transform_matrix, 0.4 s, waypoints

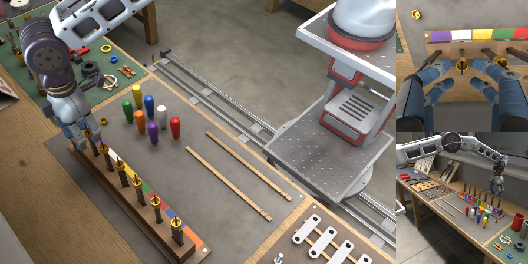R 932 -260 151, 0 0 -100, 1 100 0, 31, tips 18 -23 147, 18 24 146, -18 22 146, -18 -22 147. Camera 1086 286 786, -44 -45 -78, -72 69 0
matrix: -1.000 0.005 0.000 0.932 0.005 1.000 0.000 -0.260 0.000 0.000 -1.000 0.151; gripper: 0.031; thumb: 0.018 -0.023 0.147; index: 0.018 0.024 0.146; middle: -0.018 0.022 0.146; ring: -0.018 -0.022 0.147

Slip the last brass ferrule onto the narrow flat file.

matrix: -1.000 0.005 0.012 0.922 0.005 1.000 0.000 -0.260 -0.012 0.001 -1.000 0.185; gripper: 0.028; thumb: 0.018 -0.022 0.147; index: 0.018 0.022 0.147
